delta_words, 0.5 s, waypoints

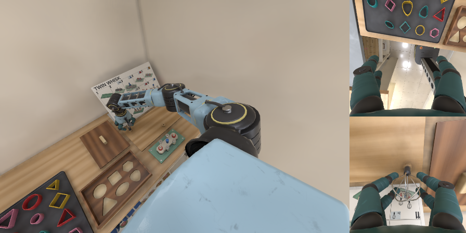R -302 625 446, -10 99 11, -72 1 -69, 35, tips 18 -26 131, 19 25 131, -19 25 131, -19 -25 131. L -430 398 -226, 0 100 0, 56 0 83, 112, tips 19 66 131, 19 -66 131, -19 -66 131, -19 66 131. Base. Head -56 51. Camera 687, 0 77 64, 100 0 0

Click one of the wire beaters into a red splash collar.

R down 17 tipaway 0 close 6t500503500i500498501m500497500r500503501 L right 0 B500500500
